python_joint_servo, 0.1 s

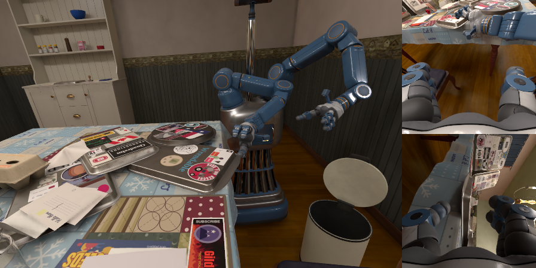R joints -66 118 -75 118 46 -25 61, 562 -217 779, 85 -53 -7, 6 -4 100, 60, tips 0 -42 116, 15 40 117, -15 41 117. L joints 21 41 5 105 58 56 -60, 494 101 823, 17 -91 -38, -98 -13 -12, 115, tips 0 72 116, 15 -71 117, -15 -71 117. Torso joints 25. Camera 1192 -394 1092, -92 5 -38, 8 99 -6
right.servo_j([-1.150, 2.064, -1.304, 2.061, 0.803, -0.432, 1.056])
right.gripper.move(0.060)
right.move_thumb(0.000, -0.042, 0.116)
right.move_index(0.015, 0.040, 0.117)
right.move_middle(-0.015, 0.041, 0.117)
left.servo_j([0.366, 0.716, 0.083, 1.831, 1.006, 0.984, -1.041])
left.gripper.move(0.115)
left.move_thumb(0.000, 0.072, 0.116)
left.move_index(0.015, -0.071, 0.117)
left.move_middle(-0.015, -0.071, 0.117)
torso.move(0.025)

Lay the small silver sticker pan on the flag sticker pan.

right.servo_j([-1.148, 2.065, -1.306, 2.057, 0.804, -0.431, 1.056])
right.gripper.move(0.059)
right.move_thumb(0.000, -0.040, 0.116)
right.move_index(0.015, 0.039, 0.117)
right.move_middle(-0.015, 0.039, 0.117)
